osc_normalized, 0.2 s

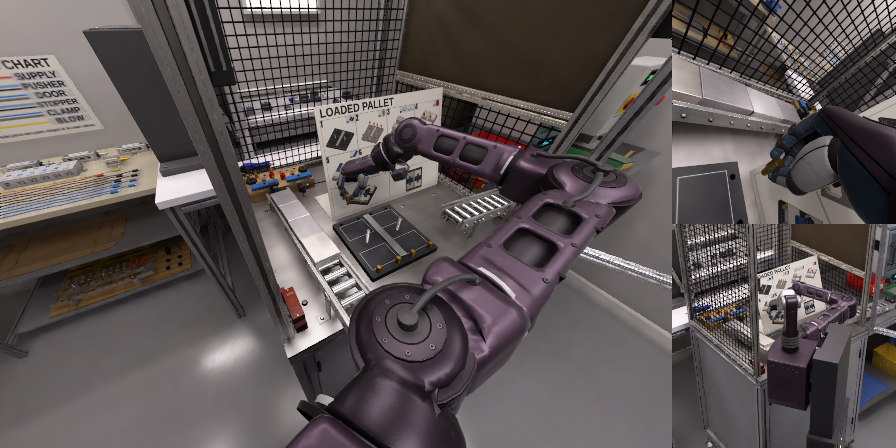R 295 -498 112, 16 4 -99, 96 24 17, 4, tips 12 31 104, 20 49 105, 5 46 105, -8 36 47, -18 35 43. Base. Head -60 43. Camera 90 -75 449, 36 -63 -68, -87 -50 0

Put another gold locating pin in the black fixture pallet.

[-0.162, -0.239, -0.018, 0.000, -0.036, -0.059, 1.00, -0.007, -0.020, 0.011, 0.000, 0.000, 0.000, 0.000, 0.000, 0.000, 0.000, 0.000, 0.000, 0.000, 0.000, 0.000, 0.000, 0.000, 0.000, 0.000, 0.000]
